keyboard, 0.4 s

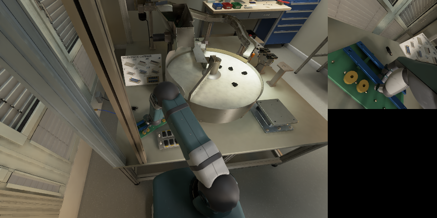R -116 889 550, 8 100 5, -58 0 81, 12, tips 16 33 124, 24 61 125, 6 60 124. Base. Camera 919, 0 79 62, 100 0 0

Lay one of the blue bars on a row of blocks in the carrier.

> r12 x12
